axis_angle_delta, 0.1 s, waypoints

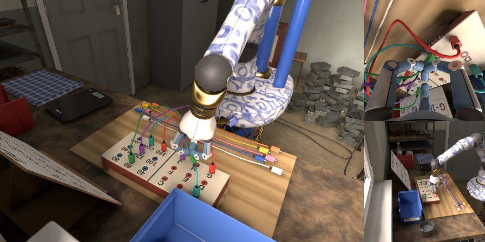R 546 48 83, -4 -18 -98, 97 25 -8, 1, tips 0 -9 133, 5 3 131, -8 6 133. Base. Camera 968 263 521, -71 -41 -58, -52 85 3

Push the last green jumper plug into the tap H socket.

position: 0.2 0.8 0.2; rotation: 0.96 -0.28 0.00 3.5; gripper: 0.0; thumb: 0.0 0.6 -0.4; index: -0.6 -0.4 -0.5; middle: 0.9 -0.7 -0.7
base: 0.0 0.0 0.0
